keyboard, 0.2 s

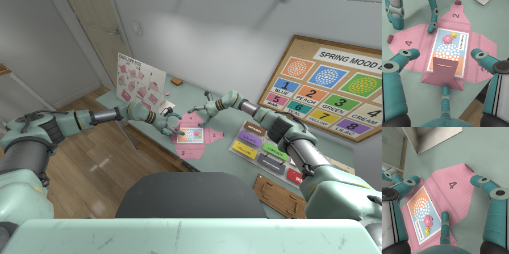R 33 570 533, -77 63 13, 64 73 25, 104, tips 0 -60 147, 52 30 147, -52 29 147. L -73 552 418, 71 70 13, 50 -36 -79, 106, tips 0 60 147, 52 -30 146, -54 -31 146. Base. Head 0 52. Camera 620, 0 79 61, 100 0 0

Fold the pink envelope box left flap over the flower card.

R> z4 L> a11 f5
